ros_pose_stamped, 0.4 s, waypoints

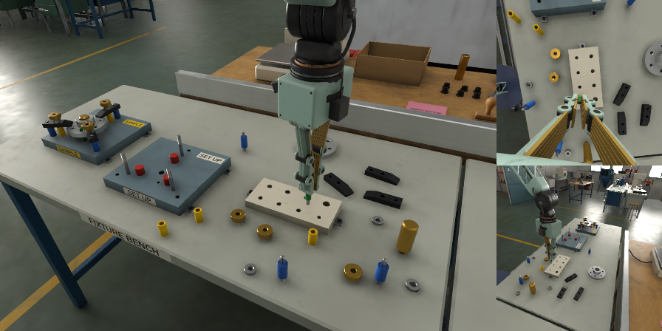R 840 -7 119, 1 0 -100, 97 -24 1, 8. Base. Camera 287 -204 579, 69 43 -58, 50 -86 -5
pose: {position: {x: 0.8397, y: -0.0073, z: 0.1193}, orientation: {x: 0.786, y: 0.618, z: 0.003, w: 0.001}}
gripper: {position: 0.0080}
base: {forward: 0.0000, left: 0.0000, turn_left: 0.000}

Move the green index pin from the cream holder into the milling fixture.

pose: {position: {x: 0.8136, y: 0.1330, z: 0.1637}, orientation: {x: 0.789, y: 0.615, z: -0.003, w: -0.002}}
gripper: {position: 0.0000}
base: {forward: 0.0000, left: 0.0002, turn_left: 0.000}
